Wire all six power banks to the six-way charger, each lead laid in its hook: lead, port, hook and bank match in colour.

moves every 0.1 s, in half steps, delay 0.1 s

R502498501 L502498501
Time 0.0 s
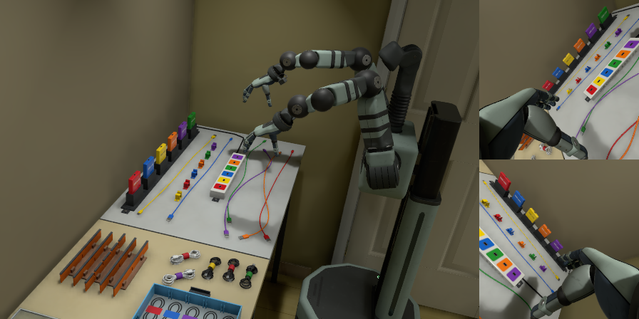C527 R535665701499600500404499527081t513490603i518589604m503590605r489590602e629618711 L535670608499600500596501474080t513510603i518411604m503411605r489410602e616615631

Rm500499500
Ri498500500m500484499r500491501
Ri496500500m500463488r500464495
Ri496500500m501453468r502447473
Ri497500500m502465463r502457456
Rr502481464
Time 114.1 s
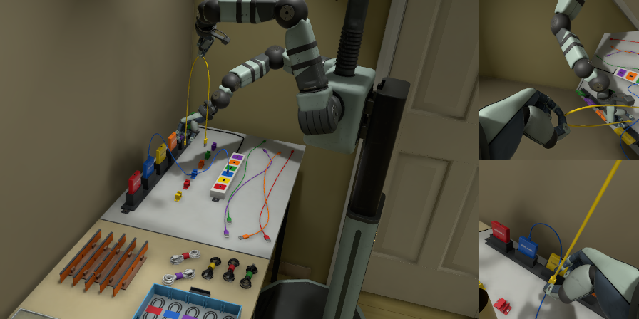C527 R470695665487589456404499528013t513521604i513557605m505537562r492534556e550626720 L480613660467594509474500403000t515467591i516456592m506462553r492464547e543559596

R504498500t500502500i500499500
R507496499t500505500i500496500
Rt500505500
Rt500504500i500496500
Rt500504500i500496500
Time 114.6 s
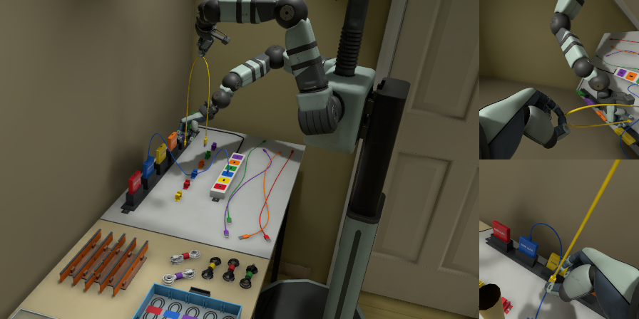C527 R470695665486589456404499528008t513525604i513555605m505536562r492534556e551625721 L480613660467594509474500403000t515467591i516456592m506462553r492464547e543559596

Rt500504500i500496500
Rt500504500i501496500
Rt500504500i501495500
Rt500504500
Rt500504500i500495500
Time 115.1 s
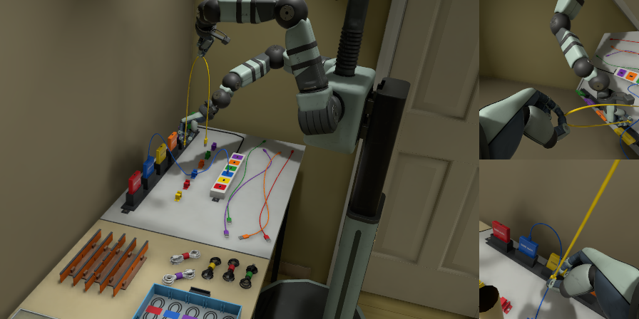C527 R470695665487589456404499528000t513531604i514549605m505536562r492534556e551625721 L480613660467594509474500403000t515467591i516456592m506462553r492464547e543559596

Rt500502499i500498499
Rt501506497i501493497m500500498r500500498
Rm500500497
Rt500508498i501493498r500500497
Rm500500497
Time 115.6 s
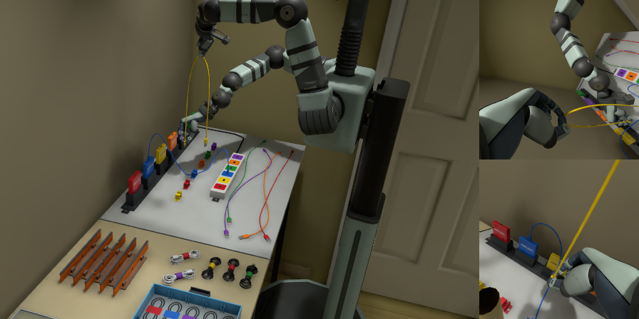C527 R470695665487589456404499528000t513532604i514546605m505537561r492534554e551625721 L480613660467594509474500403000t515467591i516456592m506462553r492464547e543559596

Rr500500498
Rt501507498m500500497r500500498
R497498501500502500500 L499502497
R469498515499504502500m500500497r500500498 L483518490
R439500528499504502500e482514477 L462536481
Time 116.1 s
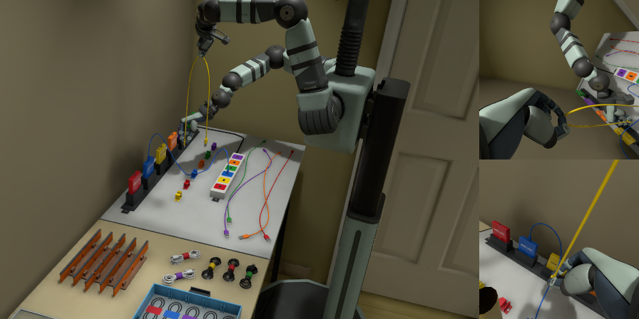C527 R470695665486589456404499528000t512533604i513547606m506537557r492534551e551625721 L480614660467594509474500403000t515467591i516456592m506462553r492464547e543559596

R431502531501504503500e479520469 L452546476e470520500
R438504527501504503500m500501499r500501499 L450546475e452528498
R446502524500504504500 L457540479
R458504521501504503500 L465536480
R475500513r500501499 L480522487
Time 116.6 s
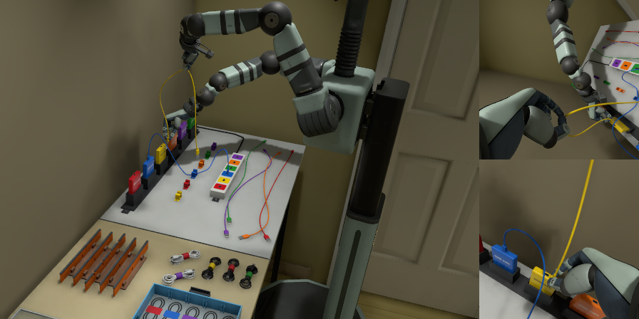C527 R453696673483588457405497532000t512533604i513547606m506537554r492535549e546629713 L468625655467594509474500403000t515467591i516456592m506462553r492464547e532565596

R491500505 L493510492
R499498502
hold
L502498501
hold
